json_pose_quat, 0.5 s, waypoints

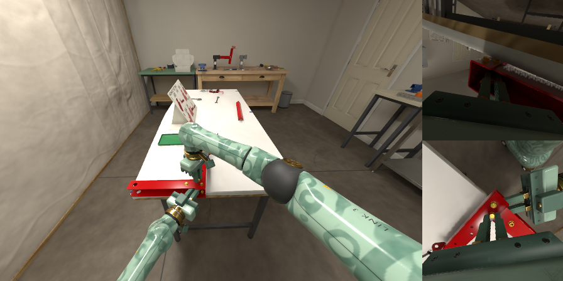R 560 56 78, -2 -3 -100, -83 56 0, 11. L 546 57 42, 87 -49 0, 49 87 -4, 10. Base. Head 0 35. Camera 178 0 533, 82 0 -57, 0 -100 0
{"right": {"position": [0.560, 0.056, 0.078], "rotation": [0.016, 0.468, -0.883, 0.010], "gripper": 0.011}, "left": {"position": [0.546, 0.057, 0.042], "rotation": [0.681, 0.165, 0.687, -0.193], "gripper": 0.010}, "base": [0.000, 0.000, 0.000], "head": [0.001, 0.612]}

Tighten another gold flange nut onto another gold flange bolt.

{"right": {"position": [0.563, 0.050, 0.078], "rotation": [0.009, -0.065, -0.998, 0.016], "gripper": 0.000}, "left": {"rotation": [0.681, 0.165, 0.687, -0.194], "gripper": 0.000}}
